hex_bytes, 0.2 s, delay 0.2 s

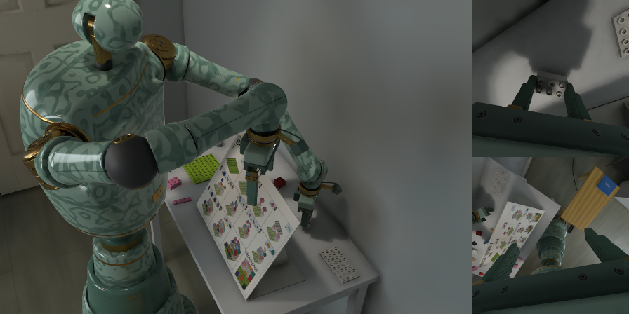R 67 790 876, 0 100 0, -33 0 -94, 110. L 248 1262 1230, 1 100 1, -28 2 -96, 46. Base. Camera 1302, 1 63 77, 100 -2 0

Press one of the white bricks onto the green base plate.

80080080080080080000063F63C787800800800AAB800800800
